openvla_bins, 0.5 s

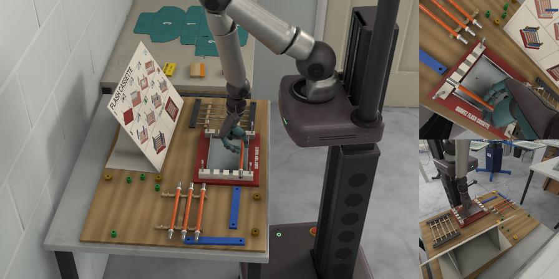R 108 25 1983, 55 68 49, -83 37 42, 19, tips 15 30 124, 24 64 125, 6 64 126, -10 40 66, -21 39 60. Base. Camera 1345, -1 -78 -63

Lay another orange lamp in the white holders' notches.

109 172 58 132 103 155 49 128 128 128 128 128 128 128 128 128 128 128 128 128 128 128 128 128 128
